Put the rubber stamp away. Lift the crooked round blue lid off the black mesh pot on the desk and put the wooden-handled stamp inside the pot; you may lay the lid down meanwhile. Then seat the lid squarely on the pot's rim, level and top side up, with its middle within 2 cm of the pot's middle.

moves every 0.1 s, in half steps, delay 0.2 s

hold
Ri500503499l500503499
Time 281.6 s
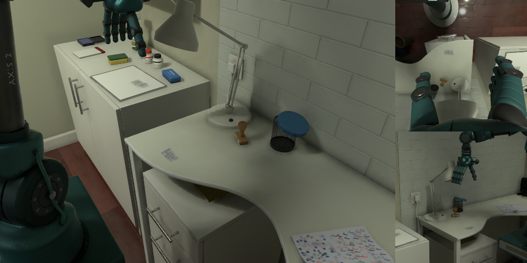C534 R455566460500600500443500582126t500424645i535574647m512574647r488574647l465574647

Ri500511495l500511495
Ri500517491l500517491
Ri500520489l500520489
hold
Ri500513491l500513491
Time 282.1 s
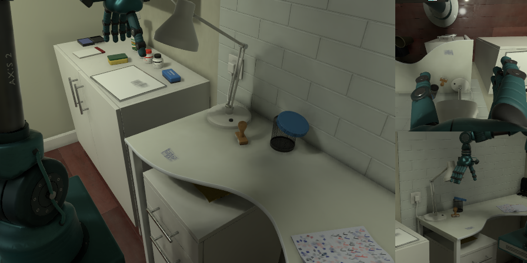C534 R455566460500600500443500582126t500424645i535589640m512574647r488574647l465589640

hold
hold
R502496496502500500500i500504496l500504496
R516480472512500503500t500504500m500496500r500496500
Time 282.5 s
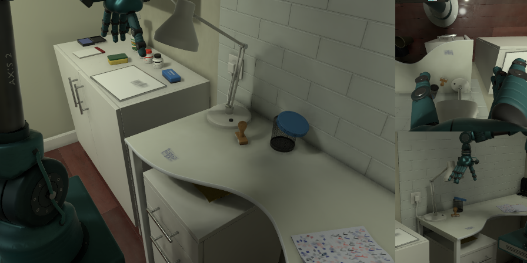C534 R455566460500600500443500582126t500424644i535599632m512574647r488574647l465599632

R533460446523502507500t500505500m500495500r500495500
R547454433529502508500
R552458436529502508500t500504500m500497500r500497500
R558466441527502507500t500509503i500503498m500493502r500493502l500503498
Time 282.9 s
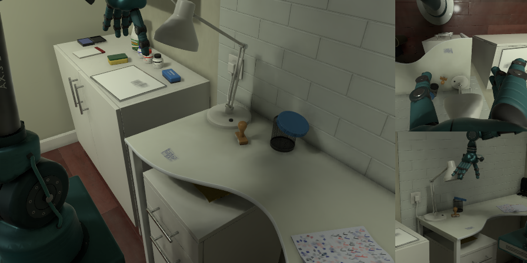C534 R461560451497599514444487582122t500428645i535599633m512569647r488569647l465599633

R567474446527502507500t500501500i500504496m500499500r500499500l500504496
R576484453527502507500t500507502i500503497m500494501r500494501l500503497
R590498461529502508500t500497499i500502498m500503499r500503499l500502498
R603512469529502508500t500501500m500499500r500499500
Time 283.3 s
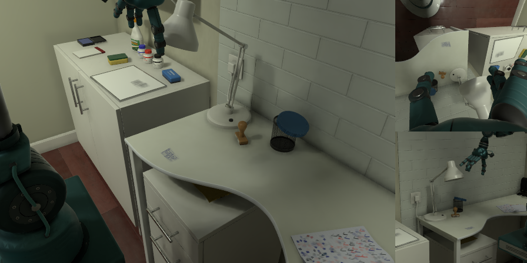C534 R474554440492594533446468578114t500432646i535601630m512565648r488565648l465601630

R611528482528502505500t500497498i500501499m500503499r500503499l500501499
R612538494526502505500
R608550505524504505500t500499499
R605556511520504504500t500499499
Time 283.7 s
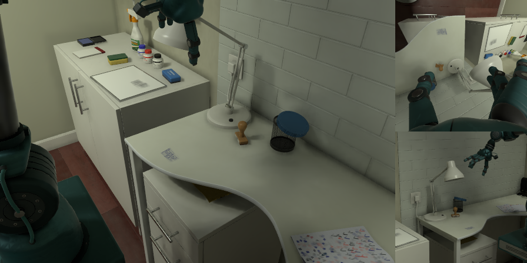C534 R496559436488585551449450570116t500432645i535602629m512566647r488566647l465602629

R603558517518504502500
R603560517514504500500
R600562519
R596562520
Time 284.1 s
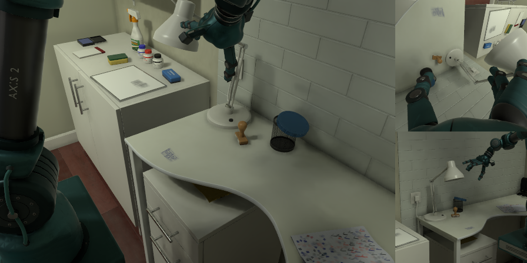C534 R515569439487578561452441565117t500431645i535602629m512567647r488567647l465602629

R596564524495502495500
R594566524491502495500
R591568528485500494500
R591568528483500492500
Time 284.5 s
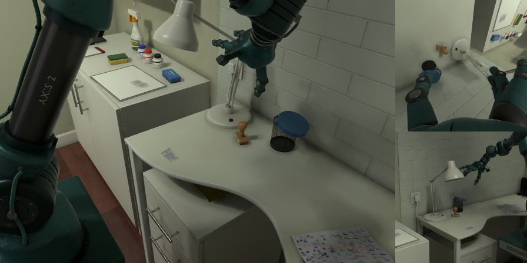C534 R537583444489579560452443566118t500431644i535603629m512567647r488567647l465603629

R589568529481502492500
R589570527479502491500
R585568529477500489500
R579564528477500489500
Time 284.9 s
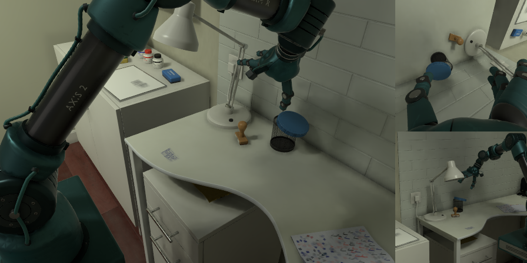C534 R556598449493587549449454573118t500431644i535603629m512567647r488567647l465603629

R565554526479502491500
R550542520485502494500
R529524514491500495500
R514510504
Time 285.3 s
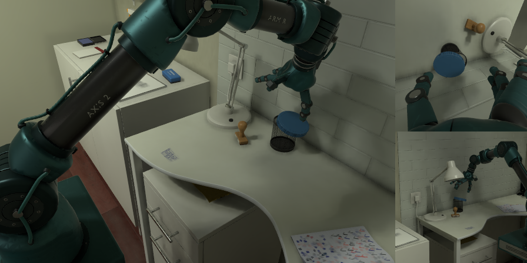C534 R570610454497593537447468579118t500431644i535603629m512567647r488567647l465603629

hold
hold
hold
hold
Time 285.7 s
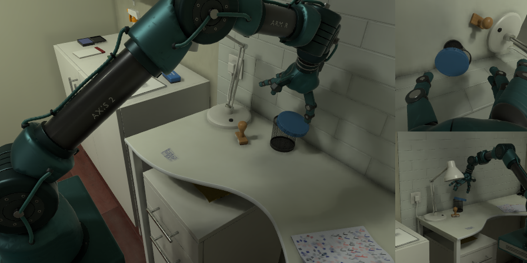C534 R572611454499594535447470579118t500431644i535603629m512567647r488567647l465603629

hold
R508526501t500504500m500498500r500498500
R518552502498502500500t500503501m500499500r500499500
R522568503t500506502i500497503m500496501r500496501l500497503
R520564504t500502500i500500501m500498500r500498500l500500501
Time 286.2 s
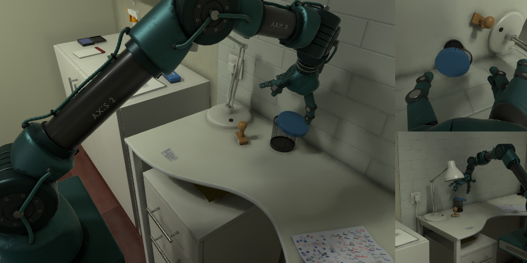C534 R573614454499594535447470579115t500432644i535603629m512566647r488566647l465603629

R514552504t500502500
R508538503500500500500t500505501i500497502m500496501r500496501l500497502
R504520502t500498499i500500499m500501499r500501499l500500499
Rt500502500i500501499m500498500r500498500l500501499
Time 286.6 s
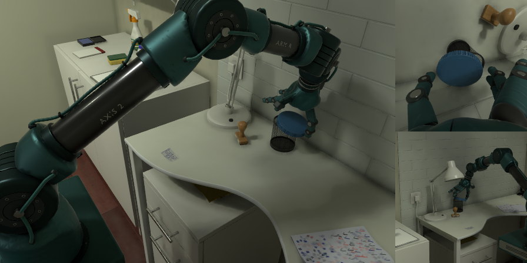C534 R576626455499594534447470580110t500435645i535602630m512563647r488563647l465602630

Rt500498499i500505496m500501499r500501499l500505496
R500500500i500504496l500504496
Ri500504496l500504496
Rt500507501i500502498m500493501r500493501l500502498
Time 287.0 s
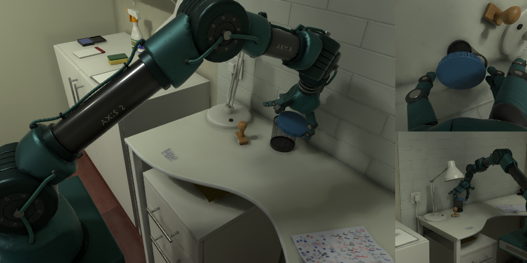C534 R577628455499594534447470580109t500435645i535601631m512562647r488562647l465601631

Rt500510502i500503498m500493501r500493501l500503498
hold
Rt500510502m500493501r500493501
Rt500510502i500502498m500493501r500493501l500502498
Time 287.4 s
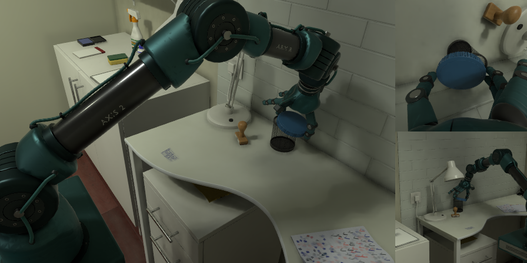C534 R577628455499594534447470580098t500441646i535604628m512557648r488557647l465604628

Ri500502498l500502498
Rt500510502m500493501
Ri500502498l500502498
hold
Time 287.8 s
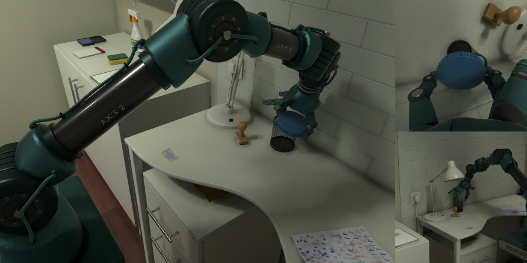C534 R577628455499594534447470580095t500443647i535604628m512555648r488556648l465604628

hold
R496478498
R489458489
R472450466496502498500
R452466446489504493500
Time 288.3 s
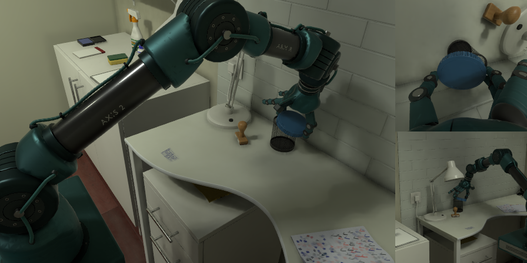C534 R576627455499594534447470580094t500443647i535605627m512555648r488556648l465605627

R436480430483504488500
R429502423480506485500
R433528423478506485500
R442554434478506485500
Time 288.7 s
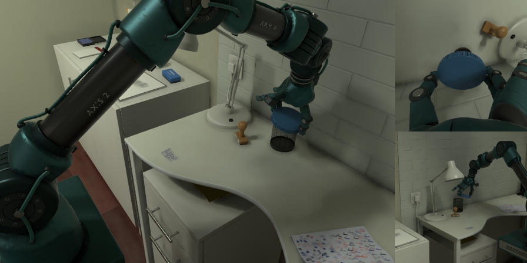C534 R566619443505596527448480583094t500443647i535605627m512556648r488556648l465605627

R461580457480504485500
R480594479483504488500
R495592495
R500580500
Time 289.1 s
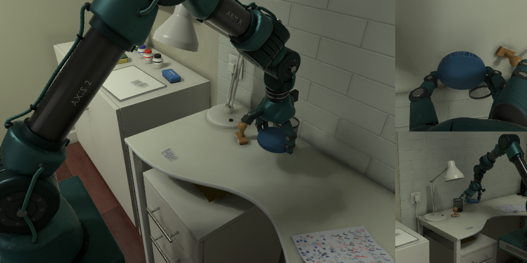C534 R557629432515598515450495586094t500443647i535605627m512556648r488556648l465605627

R500564500
R498546502
R500528500
R500514500
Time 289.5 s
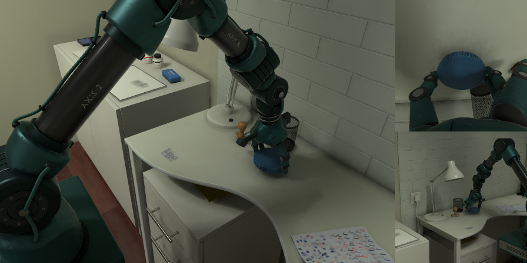C534 R556647431518598511450500587094t500443647i535605627m512556648r488556648l465605627

R500506500
R500502500
hold
hold
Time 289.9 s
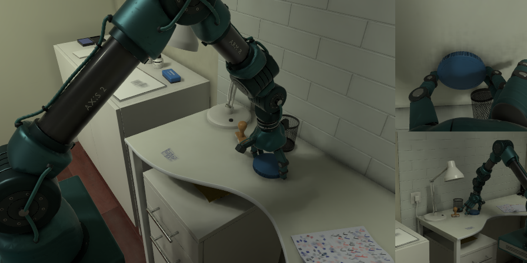C534 R556650431518598511451500587094t500443647i535605627m512556648r488556648l465605627

Rt500505501m500496501r500497501
Rt500499500i500501500m500500501r500499500l500501500
Rm500501500r500501500
Rt500499500
Rt500499500i500500501m500501500r500501500l500500501
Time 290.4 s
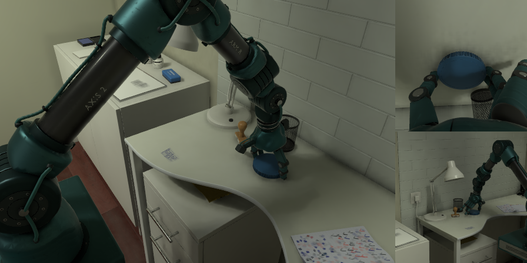C534 R556650431518598511451500587096t500443647i535605627m512556648r488557648l465605627

Rt500499500i500498502m500501500r500501500l500498502
Rt500496500i500498502m500504500r500504500l500498502
Ri500499500m500503500l500499500
Rt500495500i500502498l500502498
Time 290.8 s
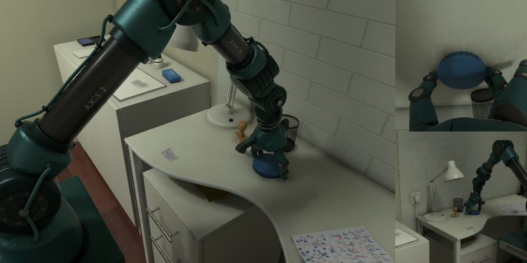C534 R556650431518598511451500587099t500441647i535604628m512558648r488558648l465604628

Rt500496498i500503497m500502499r500502499l500503497
Rt500496498m500503499r500502499
hold
Rt500497498m500502499
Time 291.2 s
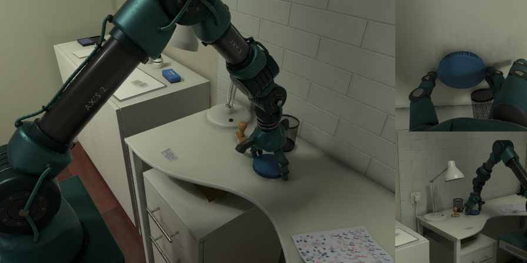C534 R556650431518598511451500587106t500437647i535601631m512561648r488562647l465601631

hold
Rr500501500
R500496500t500502500i500502498m500499500r500499500l500502498
R500468500t500506500m500496500r500496500
R500436502t500509500m500492500r500492500
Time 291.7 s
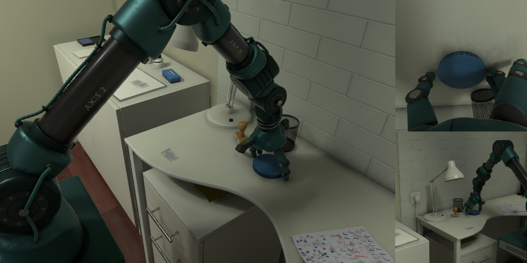C534 R556650431518598511451500587111t500434645i535601631m512563647r488563647l465601631

R495410509498492502500t500511500m500490500r500490500
R487406523495486505500m500489500r500489500
R472426549495484505500t500507500m500489500r500489500
R457452573495482505500t500506500m500488500r500489500
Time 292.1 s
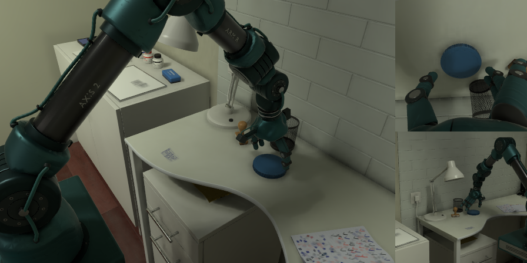C534 R555636433517598510447500585094t500442645i535600632m512555647r488555647l465600632

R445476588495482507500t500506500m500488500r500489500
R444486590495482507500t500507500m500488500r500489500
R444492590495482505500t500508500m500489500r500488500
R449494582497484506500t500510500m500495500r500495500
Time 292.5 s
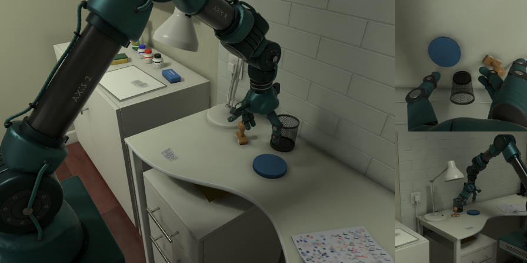C534 R547627445512599509439500579078t500447645i535600632m512543647r488544647l465600632

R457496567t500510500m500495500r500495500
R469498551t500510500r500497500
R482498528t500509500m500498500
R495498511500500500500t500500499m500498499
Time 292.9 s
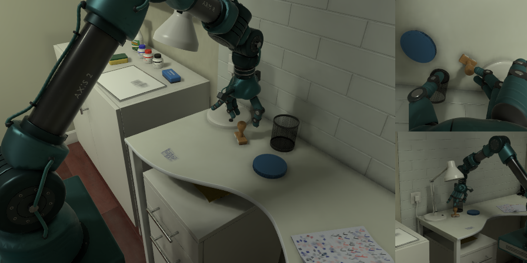C534 R536625463508599507431500572060t500456645i535600632m512534647r488534647l465600632

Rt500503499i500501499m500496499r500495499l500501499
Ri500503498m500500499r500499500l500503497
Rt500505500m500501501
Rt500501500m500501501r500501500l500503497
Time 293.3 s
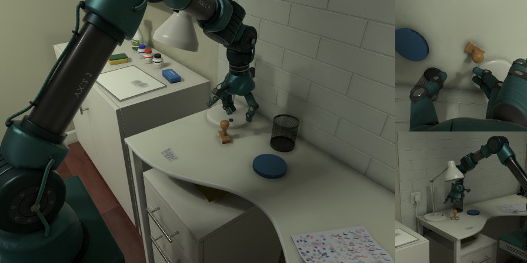C534 R535625465508599507431500572052t500460645i535600632m512530646r488531647l465599632

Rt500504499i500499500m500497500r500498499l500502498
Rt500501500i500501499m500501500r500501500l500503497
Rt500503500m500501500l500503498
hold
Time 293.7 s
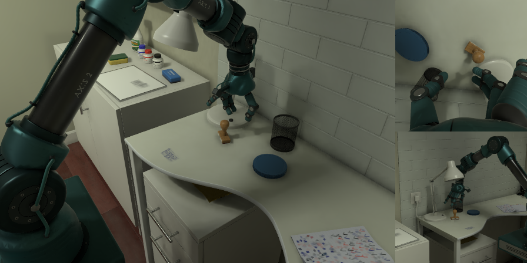C534 R535625465508599507431500572049t500463644i535601630m512530647r488530646l465599633

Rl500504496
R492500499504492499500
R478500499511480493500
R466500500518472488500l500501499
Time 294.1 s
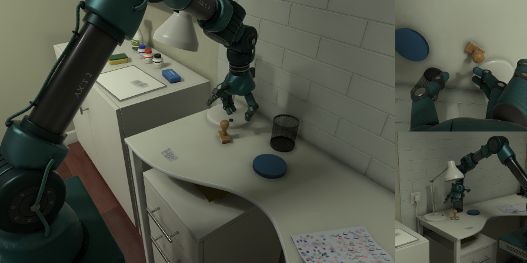C534 R534625465508599508429499571048t500465644i535603629m512532647r488532647l465602630

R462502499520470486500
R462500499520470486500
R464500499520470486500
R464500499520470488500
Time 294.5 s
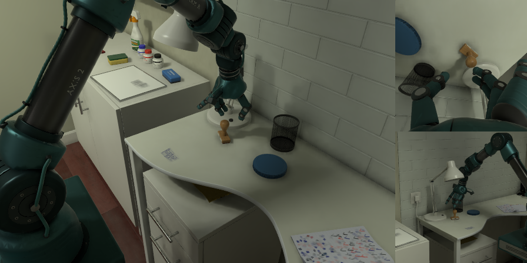C534 R528625465513597521418498557048t500466644i535603629m512532647r488532647l465603629

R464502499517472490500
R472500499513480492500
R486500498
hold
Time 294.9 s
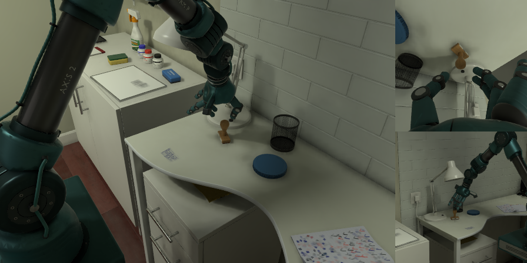C534 R521626466515592536408500539048t500466644i535603629m512532647r488532647l465603629

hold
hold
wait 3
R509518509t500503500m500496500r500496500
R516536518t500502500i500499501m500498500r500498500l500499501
